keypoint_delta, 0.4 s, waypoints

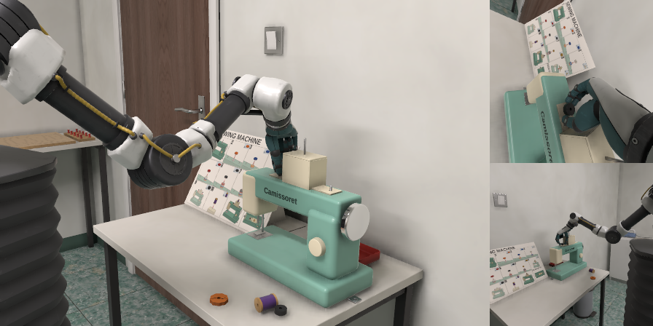R 88 302 1153, 15 99 1, 9 -3 100, 27, tips 14 24 125, 24 65 125, 6 66 125, -10 43 56, -22 42 51. Base. Camera 559, 0 24 97, 100 -1 0

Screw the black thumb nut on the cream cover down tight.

R500499500498502477502500523t501490500i500515500m500513500r500498506l501497507 B500500500
